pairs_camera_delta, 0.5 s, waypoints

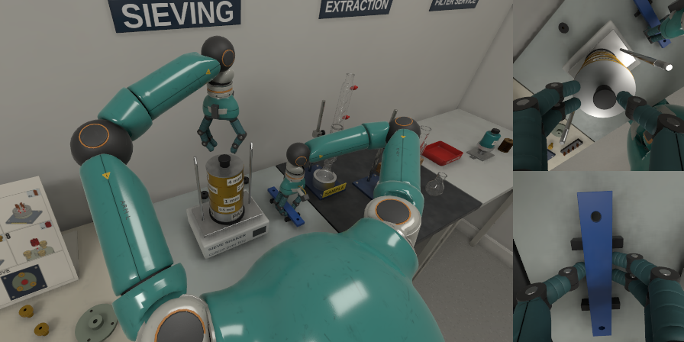R 114 132 966, -5 78 63, -88 27 -40, 24, tips 0 -21 145, 12 21 146, -12 21 146. L -90 -67 730, -3 78 63, 96 20 -19, 43, tips 0 31 145, 12 -29 146, -12 -29 146. Base. Camera 729, 4 -78 -63

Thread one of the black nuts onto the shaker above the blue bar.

R: position x=+3 y=-56 z=-45 rotation rx=+0.3 ry=-9.7 rz=-8.0 grip=-15 thumb thumb_x=+0 thumb_y=+18 thumb_z=-7 index index_x=+0 index_y=-15 index_z=-5 middle middle_x=+0 middle_y=-15 middle_z=-5 | L: position x=-42 y=-16 z=+88 rotation rx=+1.4 ry=-27.1 rz=-21.1 grip=+2 thumb thumb_x=+0 thumb_y=+1 thumb_z=+0 index index_x=+0 index_y=-1 index_z=+1 middle middle_x=+0 middle_y=-1 middle_z=+0 | base forward=+0 left=+0 turn_left=+0.0
